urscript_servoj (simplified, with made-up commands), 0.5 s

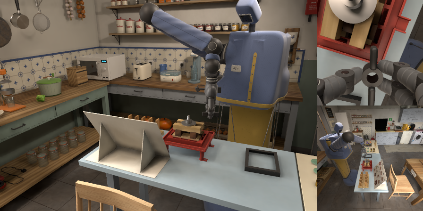R joints 122 26 -115 134 -63 14 -10, 530 -57 1046, 0 1 -100, -91 -42 0, 20, tips 0 -21 175, 15 21 178, -15 21 178. Torso joints 711. Base. Camera 1665 416 1520, -76 -55 -33, -58 81 -3
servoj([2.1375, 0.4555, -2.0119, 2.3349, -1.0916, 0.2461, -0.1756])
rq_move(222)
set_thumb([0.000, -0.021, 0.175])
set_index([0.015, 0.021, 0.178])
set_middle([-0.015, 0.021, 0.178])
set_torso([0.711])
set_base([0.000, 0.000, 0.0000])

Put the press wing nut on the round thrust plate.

servoj([2.2067, 0.5767, -2.0833, 2.2146, -1.1482, 0.3396, -0.5031])
rq_move(247)
set_thumb([0.000, 0.007, 0.163])
set_index([0.015, -0.002, 0.168])
set_middle([-0.015, -0.001, 0.169])
set_base([0.000, 0.000, -0.0005])
